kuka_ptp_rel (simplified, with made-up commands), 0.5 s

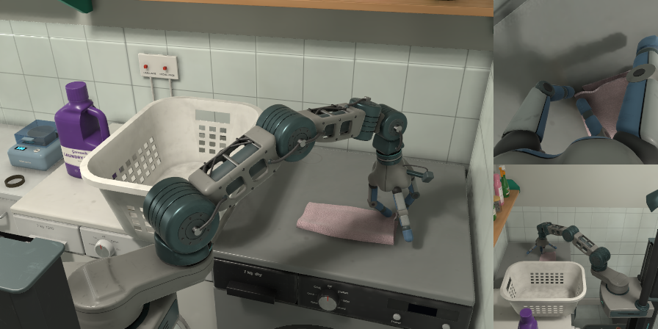R joints 45 -6 61 47 10 62 -158, 607 -500 23, 8 -17 -98, -34 92 -19, 13, tips 0 -17 156, 123 0 139, 0 15 155, -123 0 139. Torso joints 579. Camera -529 -492 811, 81 28 -51, 31 -95 -3

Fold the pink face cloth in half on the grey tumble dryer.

PTP_REL {A1 0.11, A2 -0.18, A3 -0.48, A4 1.25, A5 -0.23, A6 -0.74, A7 0.33}
GRIP(6.5)
SET_thumb({thumb_x 0.0, thumb_y 6.9, thumb_z 0.3})
SET_middle({middle_x 0.0, middle_y -7.4, middle_z -0.2})
